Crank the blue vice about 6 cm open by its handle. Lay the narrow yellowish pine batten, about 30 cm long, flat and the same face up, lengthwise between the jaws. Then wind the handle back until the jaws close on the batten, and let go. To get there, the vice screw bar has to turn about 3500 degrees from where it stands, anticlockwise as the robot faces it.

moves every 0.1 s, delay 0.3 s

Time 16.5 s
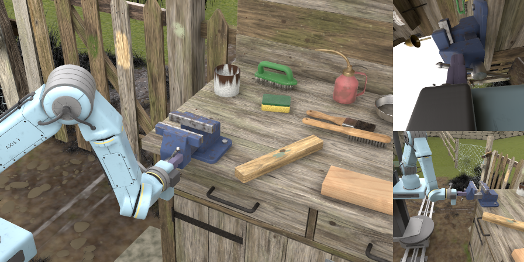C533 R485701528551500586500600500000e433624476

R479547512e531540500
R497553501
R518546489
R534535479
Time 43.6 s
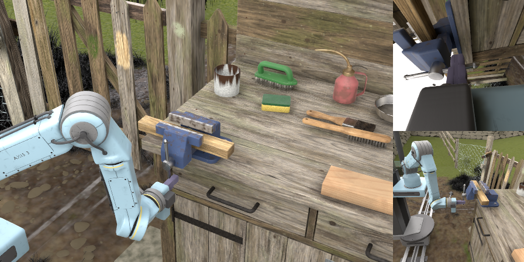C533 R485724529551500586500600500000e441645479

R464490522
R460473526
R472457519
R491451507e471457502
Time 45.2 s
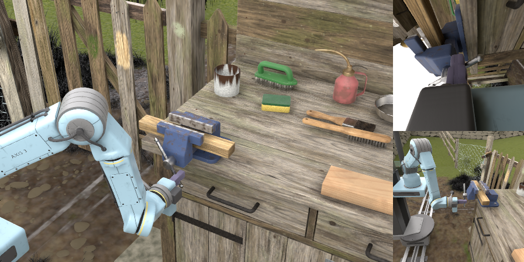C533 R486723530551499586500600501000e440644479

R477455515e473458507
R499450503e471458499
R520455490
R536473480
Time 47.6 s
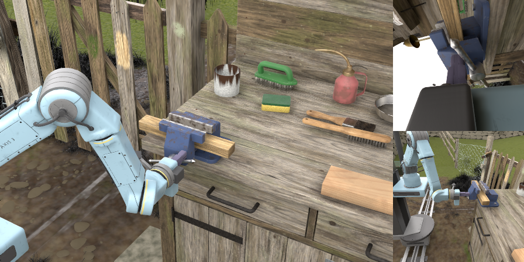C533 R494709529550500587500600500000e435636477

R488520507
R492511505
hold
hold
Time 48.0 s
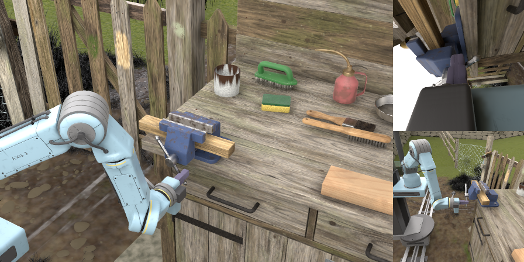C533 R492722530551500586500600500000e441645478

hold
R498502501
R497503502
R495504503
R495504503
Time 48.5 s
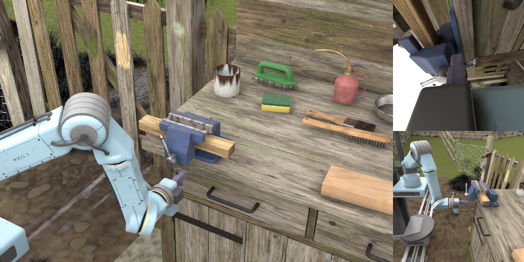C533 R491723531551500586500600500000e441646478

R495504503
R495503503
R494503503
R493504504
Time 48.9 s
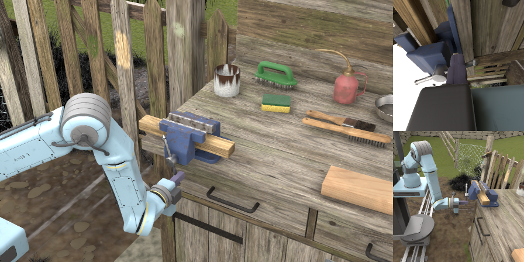C533 R489724532551500586500600500000e441646478

R493504504
R492504505
R491504505
R500501500500499500500
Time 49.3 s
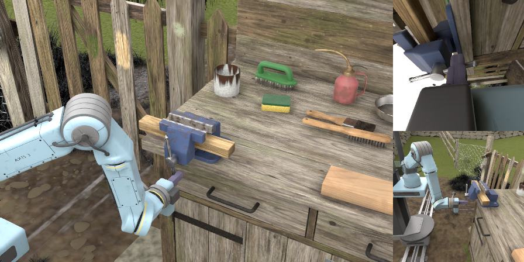C533 R488724532552499586501600500000e441646479

hold
hold
hold
hold
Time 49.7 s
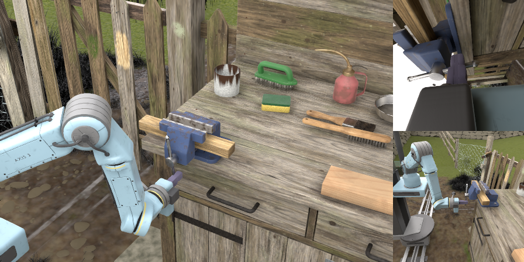C533 R488724532551499586501600501000e441647479

hold
R499502497499499501500
R498501492
R495499484500500500500
R492499479
R490500478
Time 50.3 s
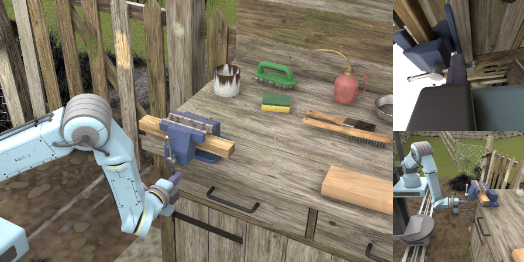C533 R488725532550500586500600500000e441646478

R490500482
R494500490
hold
hold
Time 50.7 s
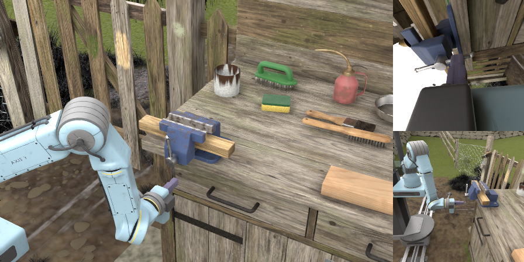C533 R484724523551500586500600500000e441645471

R496496494500500500540
R493492487500500500540
R491489483500500500540
R490489484500500500540
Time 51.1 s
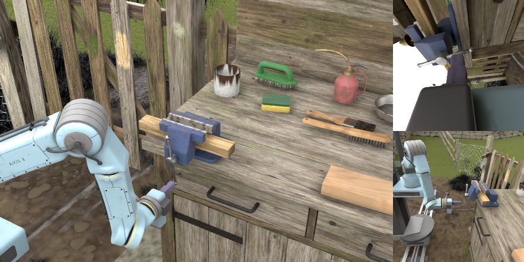C533 R483724521551500586500600500000e440644470

R491490485500500500540
R493492488500500500535
R497496494
hold
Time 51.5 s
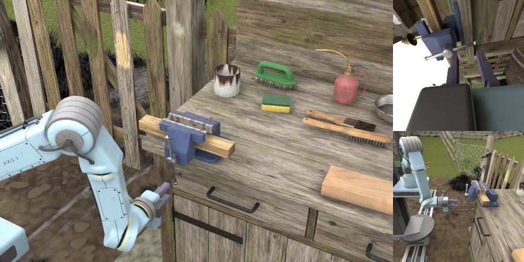C533 R479720514551500586500600500045e437639464

hold
hold
hold
hold
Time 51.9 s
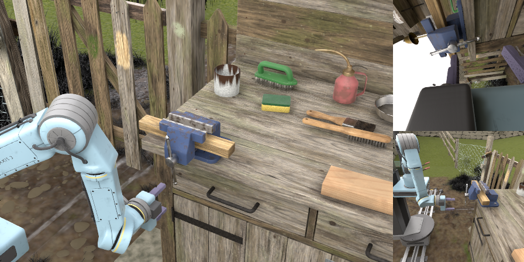C533 R478718512551500586500600500072e436638463

hold
hold
hold
hold
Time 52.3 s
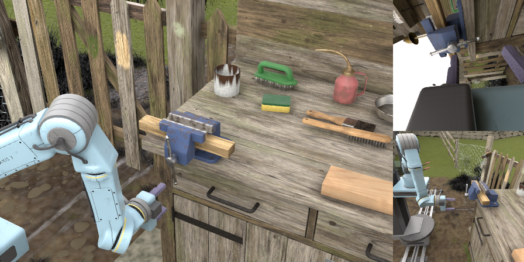C533 R478718512551500586500600500072e436638463

hold
hold
hold
hold
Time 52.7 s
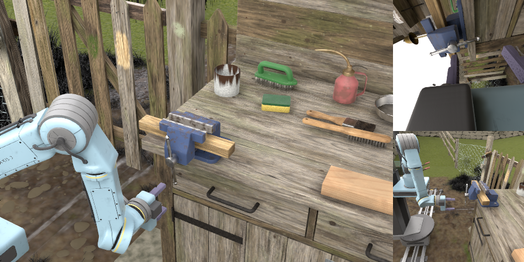C533 R478718512551500586500600500072e436638463

done
